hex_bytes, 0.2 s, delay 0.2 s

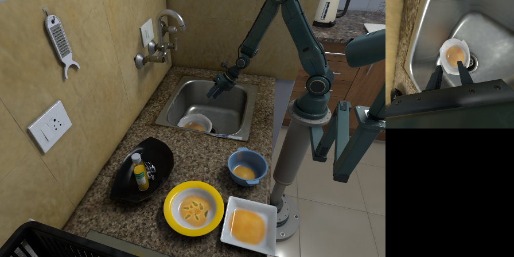R 79 702 993, -60 80 1, 68 50 53, 37. Camera 1589, -2 68 73, 100 2 0

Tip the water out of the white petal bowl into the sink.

7D19BC93B87D6A68DAAAC
